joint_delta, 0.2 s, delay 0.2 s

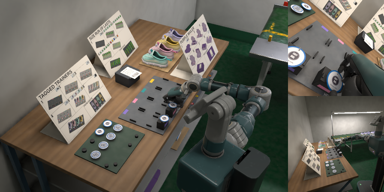R joints 44 82 -50 102 79 -48 5, 522 -386 889, 1 -1 -100, 97 25 1, 27, tips 16 18 107, 16 76 107, 6 43 72, -10 40 64, -21 39 58. Torso joints 650. Base. Camera -296 718 2115, 52 -55 -65, -72 -69 0

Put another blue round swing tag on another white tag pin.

R495497493516444502524499t501501499i500499500m500500500r500500500l500500500 B500500500
